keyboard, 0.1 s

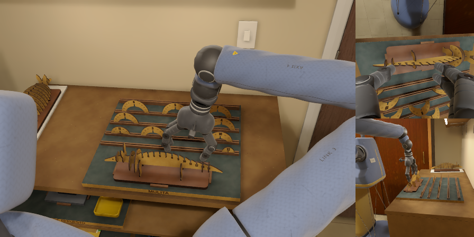R -2 772 750, -23 97 3, -93 -23 27, 95, tips 0 -60 177, 15 57 178, -15 58 178. Base. Camera 905, -2 65 76, 100 4 0

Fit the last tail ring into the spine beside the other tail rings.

> index 0 1 0
